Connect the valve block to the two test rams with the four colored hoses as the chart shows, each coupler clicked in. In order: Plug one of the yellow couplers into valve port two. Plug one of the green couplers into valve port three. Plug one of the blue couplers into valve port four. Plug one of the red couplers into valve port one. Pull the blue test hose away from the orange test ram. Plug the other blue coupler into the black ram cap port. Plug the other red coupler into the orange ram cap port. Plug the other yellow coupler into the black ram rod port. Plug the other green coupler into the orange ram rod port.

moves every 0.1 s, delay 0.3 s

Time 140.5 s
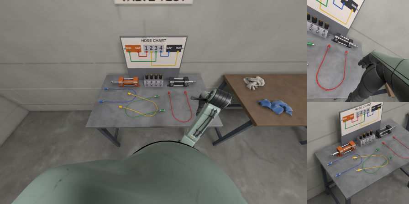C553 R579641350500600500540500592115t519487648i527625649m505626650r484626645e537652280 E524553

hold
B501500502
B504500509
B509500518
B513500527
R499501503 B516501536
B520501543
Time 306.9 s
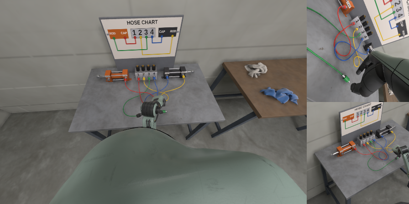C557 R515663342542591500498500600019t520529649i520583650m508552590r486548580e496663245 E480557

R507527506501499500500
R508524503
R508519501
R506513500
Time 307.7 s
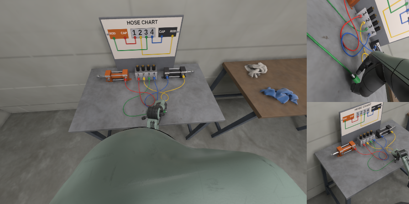C557 R520681346542591501496500600019t520529649i520583650m508552590r486548580e496663237 E480557

Rt500502500i500498500
Rt500505500i501495500
hold
Rt500505500i501494500
Rt500505500i501494500
Ri501494500
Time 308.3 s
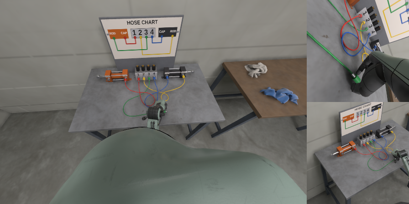C557 R520681346542591502496500600017t519531649i520582650m508552590r486548580e496663237 E480557

Rt500504500i501493500
Rt500505500i501493500
Rt500501500i500496499
Rt501507498i502490497m500500498r500500499
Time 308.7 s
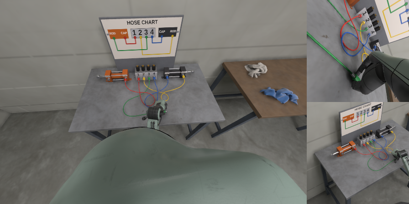C557 R520681346542591502496500600007t520538649i521576651m508552590r486548580e496663237 E480557

Rt502514495i503483494m500499496r500500496
Rt502520493i503480493
R500500499m500500496r500500496
R500493500t502520494i504480493m500500496r500500497
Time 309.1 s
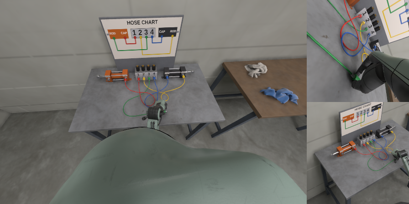C557 R520681346542591502496500600006t519538649i521574651m508552589r486548579e496663237 E480557

R499484501t501516495i503482494m500500496r500500497
R492471504500498501500t501511497i502488496m500500496r500501497
R483464508499496502500t501509498i501490497m500500496r500501497
R467469515499491503500t501511497i501488496m500500496r500501497
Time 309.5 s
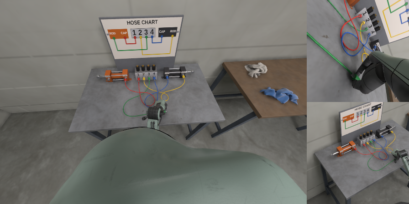C557 R520679346542591502496500600004t520540649i522573651m508552584r486548574e496663238 E480557

R453480522500486506500t502513496i502486496m500500497r500501497
R448490524502481510500t502516495i502484495m500501497
R447496524505477514500t502518495i503483495r500501498
R448498523507475515500t502519494i503481493m500502499r500502498
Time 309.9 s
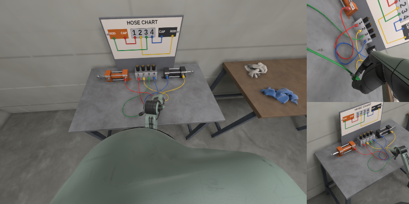C557 R512667349539592505489500599005t519539649i521573650m508552579r486549571e496663248 E480557

R449499523508474515500t502520494i503480493m500501499
R448500524507474513500
R446500525506474510500
R445500526505475505500
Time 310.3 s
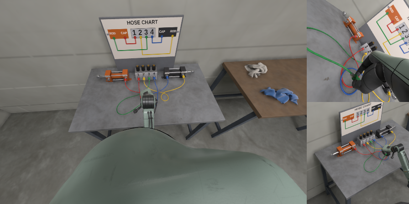C557 R488664361519596520458490590004t519540649i521573651m509553576r486551568e496662255 E480557

R445499527503476500500
R444499526501476496500
R442499526500477493500
R442499527501477490500
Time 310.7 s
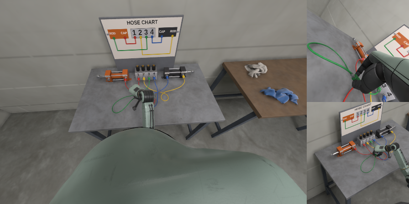C557 R460664373496595531426477563005t519539649i521573650m509554576r486552567e494660270 E480557

R442499526502477489500
R442499525504478490500
R443499525505478492500
R446500525505480495500
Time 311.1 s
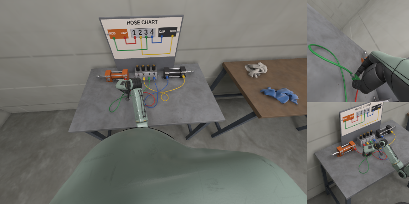C557 R435664385499595530406488533005t519539649i521573650m509554576r486552567e483651292 E480557

R449501525505484497500
R456504525505489499500
R463507524503493500500t504520493
R473510523502496500500
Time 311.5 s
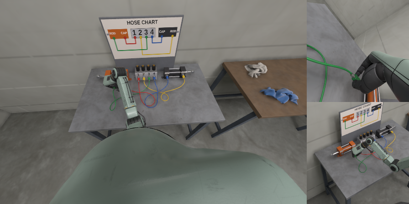C557 R414664395500594535400498505005t519539649i521573650m509554576r486552567e473641304 E480557

R483511522
R492512518
R497510514
R499508510
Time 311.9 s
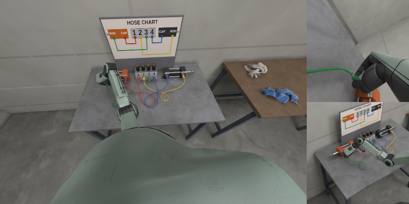C557 R396668407498592539400501492005t519540649i521573650m509554576r486552567e463626316 E480557

R499506506
R500503504t503517495i503483495
Rt502511497i502489497
Rt502509497i501491497
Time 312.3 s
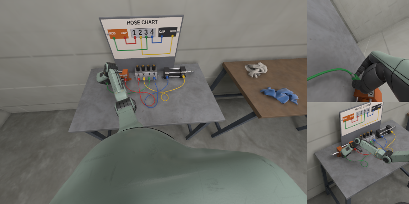C557 R395672413497592539400501492005t520540649i521573650m509554576r486552567e462622319 E480557

hold
hold
hold
R499500502500502500500
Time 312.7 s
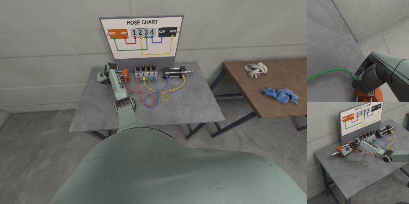C557 R395673414497592539400500492005t520539649i521573651m509554576r486552567e462621320 E480557

R499499504500503500500
R499498504499503500500
R499498505499503500500
R499498506500503500500
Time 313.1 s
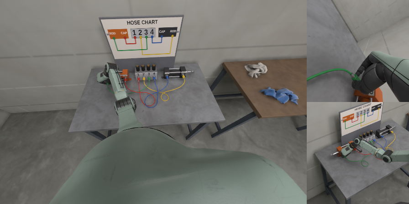C557 R395673414498592539400500494006t520539648i521573650m509554576r486552567e462620320 E480557

R500499505
R500500504
R500500504
hold
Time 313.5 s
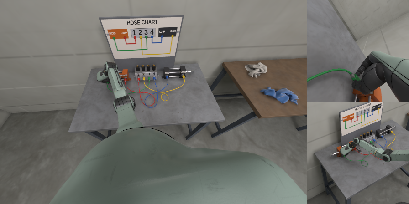C557 R394672416500592539400500498006t520539648i521573650m509554576r486552567e461618322 E480557

hold
Rt501512497i501489497
R500500501t501511498i501491498
Rt501511497i501490497
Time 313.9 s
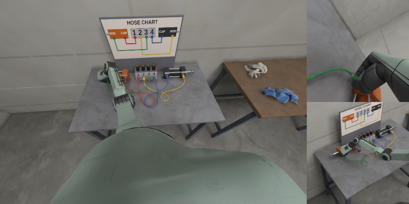C557 R394672418500592539400500498006t520538648i521573650m509554576r486552567e461617323 E480557

Rt501513496i502488496
Rt501515496i502486496
Rt502517495i503484495
Rt502521493i503480493
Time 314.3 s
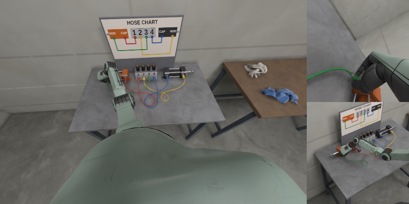C557 R394672418500592539400500498006t521539649i521573651m509554576r486552567e461616323 E480557

R500500503t502525491i504476491
R500500505
R500499507
R500500507
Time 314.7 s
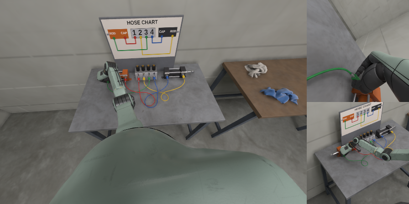C557 R394672418500592539400500498005t521539649i521573650m509554576r486552567e461616323 E480557

R500500505
hold
hold
R500500503t500519494i503482494
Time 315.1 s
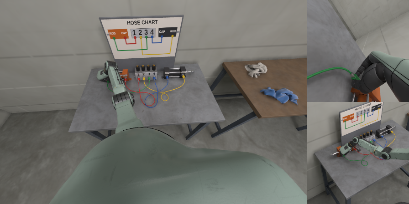C557 R394672420500592538400500498004t521540649i521573650m509554576r486552567e460614325 E480557

R500500502t500506498i501494498
R500500501t500499500i500501500
R500500500
R500501499i500501500
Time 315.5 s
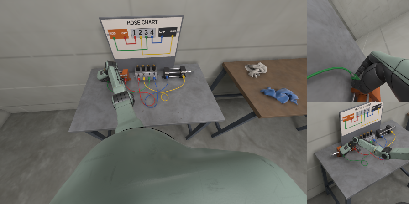C557 R394672420500592539400500498005t521539649i521573650m509554576r486552567e460614325 E480557

R500501498500499500500t500500499i500501500
R500501494500498500500t500498500i500503500
R501501491500497500500t499495500i499505500m500499503r500498504
R502502490500496500500i499504500m500499505r500497507
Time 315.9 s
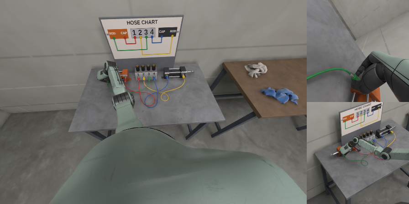C557 R394672419500592539400500498008t521537649i521575650m509554576r486552567e460615324 E480557

R502502491500496500500i499502500m500497507r500497509
R501501494t499500500m499500508r500499507
Rt499501500r500500505
R500500500m500500504r500500503
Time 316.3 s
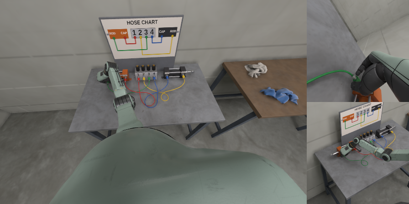C557 R395673416497592539400500493014t521533649i520579651m509552579r486549572e462619321 E480557

Rm500500503r500500502
Rt500502500i501496500m500501504
Rt500505500i501493500
Ri501493500
